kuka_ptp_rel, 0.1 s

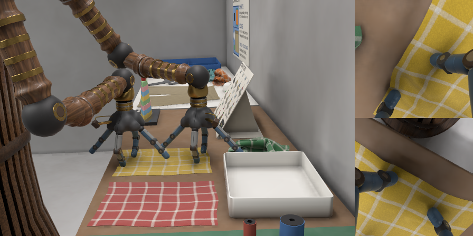R joints 24 14 -95 100 14 -98 -2, 328 148 18, 0 0 -100, 26 97 0, 73, tips 0 -47 178, 146 0 158, 0 46 177, -145 0 158. L joints 53 37 -98 92 37 -87 120, 586 162 18, 0 0 -100, -26 -97 0, 74, tips 0 47 179, 146 0 158, 0 -46 178, -146 0 158. Torso joints 538. Base. Camera 589 -1220 522, -6 97 -26, 100 5 -4

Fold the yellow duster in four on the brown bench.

R: PTP_REL {A1 0.08, A2 -0.01, A3 -0.09, A4 0.04, A5 -0.03, A6 -0.01, A7 0.01}
R: GRIP(38.4)
R: SET_thumb({thumb_x 0.0, thumb_y 3.1, thumb_z -0.5})
R: SET_index({index_x -2.5, index_y 0.0, index_z 2.4})
R: SET_middle({middle_x 0.0, middle_y -4.5, middle_z -0.5})
R: SET_ring({ring_x 1.8, ring_y 0.0, ring_z 0.7})
L: PTP_REL {A1 0.04, A2 -0.01, A3 -0.03, A4 0.06, A5 -0.03, A6 -0.03, A7 0.03}
L: GRIP(49.4)
L: SET_thumb({thumb_x 0.0, thumb_y -2.8, thumb_z -1.4})
L: SET_index({index_x -2.7, index_y 0.0, index_z 2.6})
L: SET_middle({middle_x 0.0, middle_y 3.3, middle_z -1.4})
L: SET_ring({ring_x 2.7, ring_y 0.0, ring_z 2.6})
